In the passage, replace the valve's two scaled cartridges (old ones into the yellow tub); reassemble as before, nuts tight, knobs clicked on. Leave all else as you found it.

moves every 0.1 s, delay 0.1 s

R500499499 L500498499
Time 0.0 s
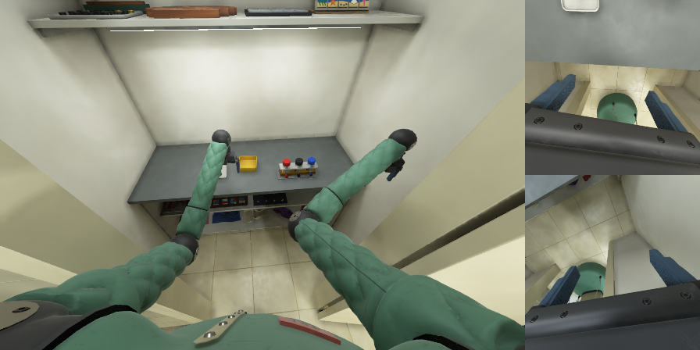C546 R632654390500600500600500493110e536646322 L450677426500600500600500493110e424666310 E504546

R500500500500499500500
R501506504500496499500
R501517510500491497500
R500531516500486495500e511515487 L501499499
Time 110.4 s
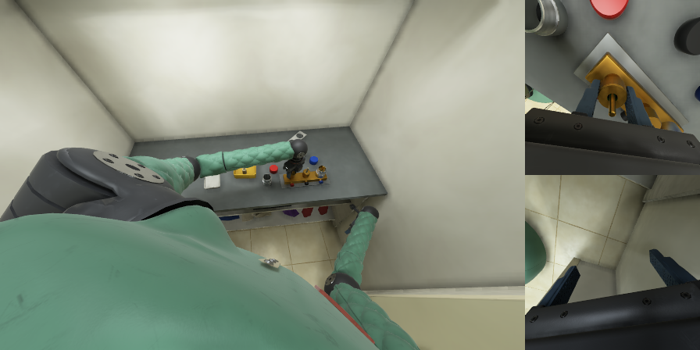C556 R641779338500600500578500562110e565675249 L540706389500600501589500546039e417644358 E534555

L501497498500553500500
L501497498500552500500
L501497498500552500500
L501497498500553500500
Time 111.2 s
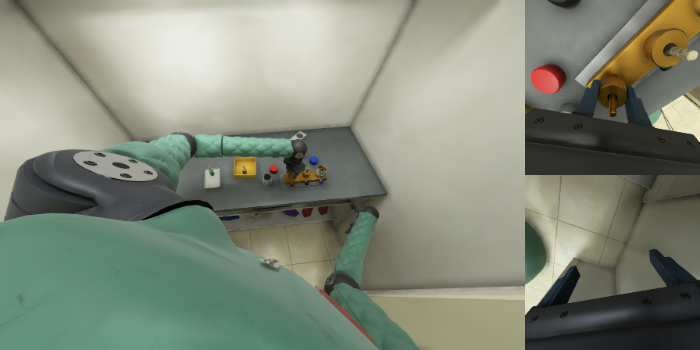C556 R642779338500600500578500562110e565675248 L540706389501600500547500412039e417627373 E534555

L500497499500552501500
L500497499500551500500
L499497499500552500500e507482513
L499497499500553501500
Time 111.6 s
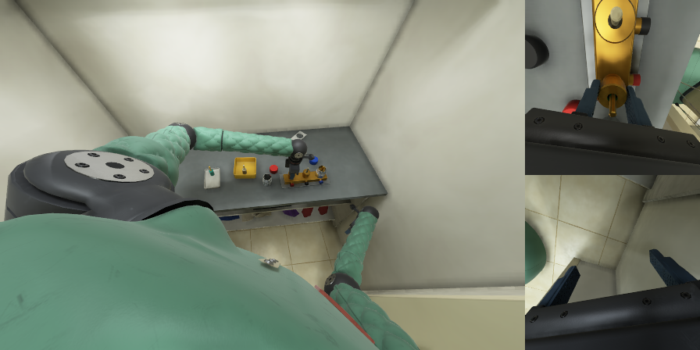C556 R641779338500600500578500562110e565675248 L540706388501600500472500404039e417619378 E534555

L500497499500553501500
L500497499500554500500
L500497499501553500500
L500497499501552500500
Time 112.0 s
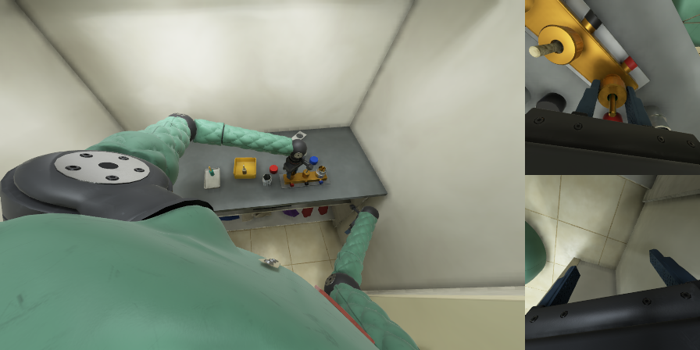C556 R641779338500600500578500562110e565675248 L540706388501600499412500452039e419613382 E534555

L500497499501552500500e510485511
L500497499501552500500
L500497499501553500500
L500497499501549500500
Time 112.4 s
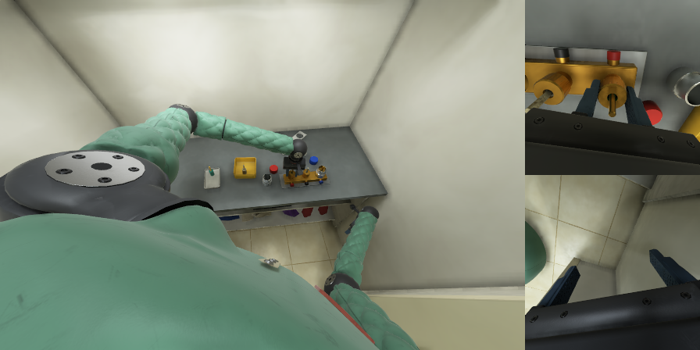C556 R641779338500600500578500562110e565675248 L540706388500600499403500526039e421606386 E534555

L500497499501531500500
L500497499501511500500
hold
hold
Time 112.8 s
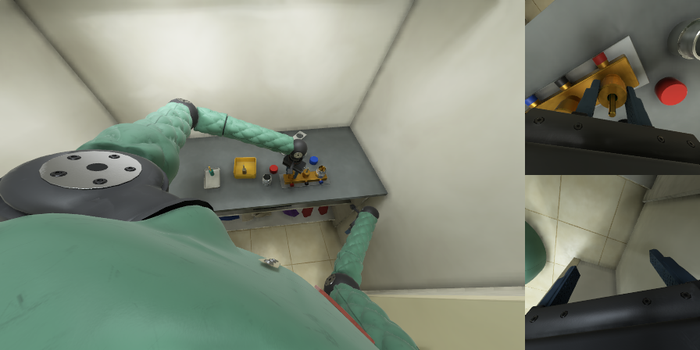C556 R641779337500600500578500562110e564675248 L539706388500600499420500560039e422604387 E534555

L500498499500500500515
hold
hold
hold
L500498499501496500500
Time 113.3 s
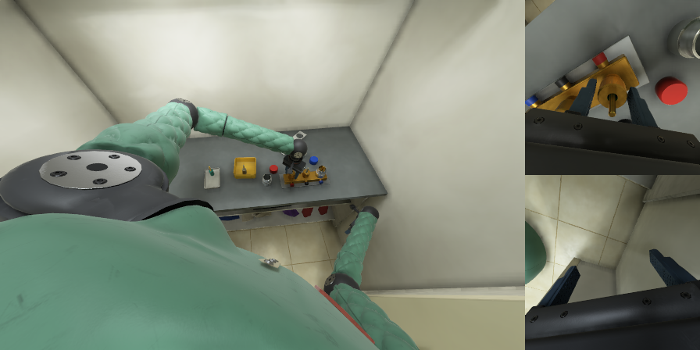C556 R641779338500600500578500562110e565675248 L540706388500600499420500560054e422604387 E534555

L501498499501477500500
L501499499500456500500
L500499498500446500500e500516492
L500499498500444500500
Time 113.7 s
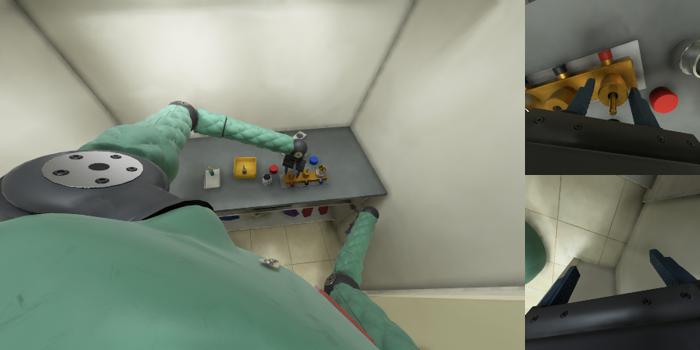C556 R641779338500600500578500562110e565675248 L540706389500600499402500521054e421609385 E534555

L500498498500444500500
L500499499500443500500
L500499499501444500500e501516491
L500499499500444500500
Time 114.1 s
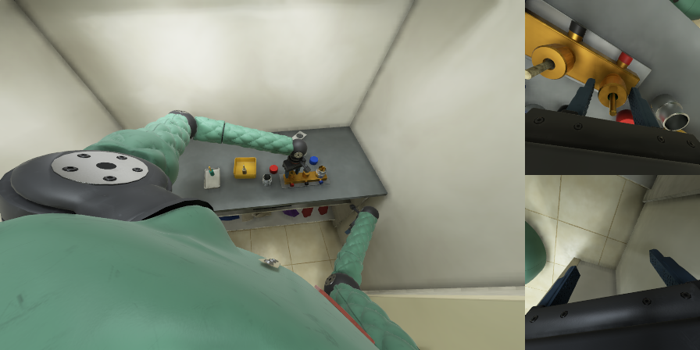C556 R641779338500600500578500562110e565675248 L540706389500600499418500442054e418615381 E534555

L501498498500443500500
L500499498500444500500
L501499498500444500500
L500498499500443500500e503518489
